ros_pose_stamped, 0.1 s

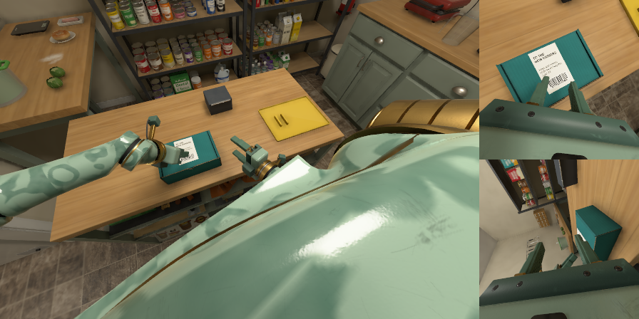R 333 -207 170, 98 11 -14, -14 4 -99, 60. L 452 -44 136, 30 -43 -85, -81 -59 1, 39. Base. Camera 85 -39 622, 39 -29 -88, -59 -80 0
right_pose: {position: {x: 0.3329, y: -0.2067, z: 0.1704}, orientation: {x: -0.549, y: 0.516, z: -0.424, w: 0.502}}
right_gripper: {position: 0.0596}
left_pose: {position: {x: 0.4518, y: -0.0442, z: 0.1357}, orientation: {x: 0.858, y: -0.434, z: 0.243, w: 0.130}}
left_gripper: {position: 0.0390}
base: {forward: 0.0000, left: 0.0000, turn_left: 0.000}

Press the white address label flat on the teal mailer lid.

right_pose: {position: {x: 0.3283, y: -0.2269, z: 0.1880}, orientation: {x: -0.548, y: 0.516, z: -0.425, w: 0.502}}
left_pose: {position: {x: 0.4492, y: -0.0198, z: 0.1814}, orientation: {x: 0.858, y: -0.435, z: 0.242, w: 0.130}}
left_gripper: {position: 0.0600}
